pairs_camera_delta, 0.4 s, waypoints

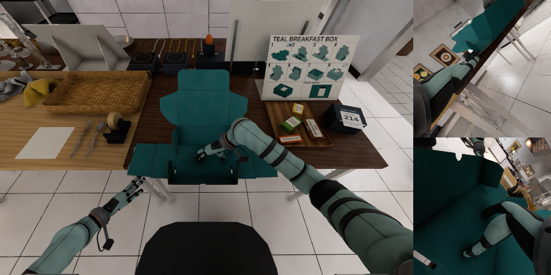R 18 88 620, -3 57 82, -100 -1 -3, 81, tips 13 -10 102, 18 89 104, 3 90 105. L -279 230 594, 23 18 96, -42 91 -7, 23, tips 46 -87 63, 22 -118 85, 4 -129 86. Base. Head 0 47. Camera 1351, 0 -57 -82

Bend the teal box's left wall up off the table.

R: position x=+0 y=+4 z=+5 rotation rx=-0.3 ry=-0.2 rz=+0.3 grip=-8 thumb thumb_x=+2 thumb_y=+5 thumb_z=+1 index index_x=+0 index_y=+0 index_z=+0 middle middle_x=+0 middle_y=-3 middle_z=+2 | L: position x=+20 y=-46 z=-35 rotation rx=-5.7 ry=+11.2 rz=+0.6 grip=-1 index index_x=+0 index_y=-2 index_z=-3 middle middle_x=+0 middle_y=+0 middle_z=-1
